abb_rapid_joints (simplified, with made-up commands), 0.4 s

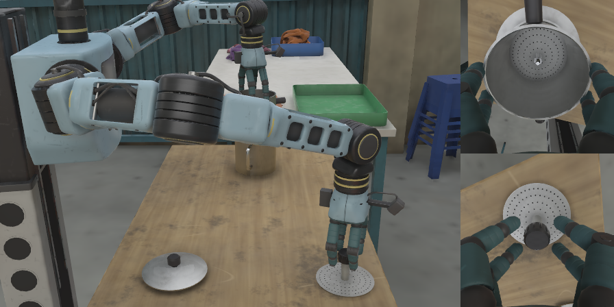R joints 101 47 -120 74 -76 71 -37, 554 -334 58, 0 0 -100, -51 -86 0, 36, tips 19 -26 131, 19 26 131, -19 26 131, -19 -26 131. L joints 117 52 -107 102 -75 92 -37, 475 236 226, 2 2 -100, 11 -99 -2, 112, tips 19 64 131, 19 -65 131, -19 -63 131, -19 62 132. Torso joints 621. Base. Camera 263 -1077 557, 10 93 -36, 99 -12 -3
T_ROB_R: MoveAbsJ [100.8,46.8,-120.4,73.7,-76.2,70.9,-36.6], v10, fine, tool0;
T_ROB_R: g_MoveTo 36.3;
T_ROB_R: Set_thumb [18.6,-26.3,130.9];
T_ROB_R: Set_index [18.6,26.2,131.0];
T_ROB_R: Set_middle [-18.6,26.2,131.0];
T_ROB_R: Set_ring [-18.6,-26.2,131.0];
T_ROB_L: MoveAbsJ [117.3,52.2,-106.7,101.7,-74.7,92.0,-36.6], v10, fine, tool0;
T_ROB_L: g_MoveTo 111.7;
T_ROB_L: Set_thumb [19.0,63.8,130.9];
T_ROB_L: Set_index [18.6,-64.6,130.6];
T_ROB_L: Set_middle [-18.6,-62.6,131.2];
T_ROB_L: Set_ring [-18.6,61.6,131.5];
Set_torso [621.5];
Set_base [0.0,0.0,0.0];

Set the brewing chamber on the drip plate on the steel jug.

T_ROB_R: MoveAbsJ [100.7,46.8,-120.4,73.6,-76.1,70.9,-36.8], v10, fine, tool0;
T_ROB_R: g_MoveTo 13.0;
T_ROB_R: Set_thumb [18.6,-14.3,130.9];
T_ROB_R: Set_index [18.6,14.2,131.0];
T_ROB_R: Set_middle [-18.6,14.2,131.0];
T_ROB_R: Set_ring [-18.6,-14.2,131.0];
T_ROB_L: MoveAbsJ [117.3,52.2,-106.6,101.6,-74.6,92.1,-36.7], v10, fine, tool0;
T_ROB_L: g_MoveTo 99.0;
T_ROB_L: Set_thumb [19.0,64.8,130.9];
T_ROB_L: Set_index [18.6,-63.6,130.5];
T_ROB_L: Set_middle [-18.6,-61.7,131.2];
T_ROB_L: Set_ring [-18.6,62.6,131.5];
